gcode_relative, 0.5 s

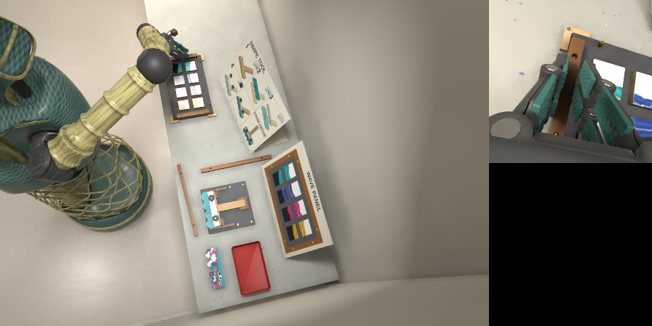R 625 318 54, 62 -1 -78, -2 -100 0, 17. Base. Camera 552 -790 1601, 14 30 -94, 97 -24 7

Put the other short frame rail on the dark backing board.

G91 G1 X0.2 Y0.1 Z-5.6 A0.0 B0.0 C0.0 S9.1
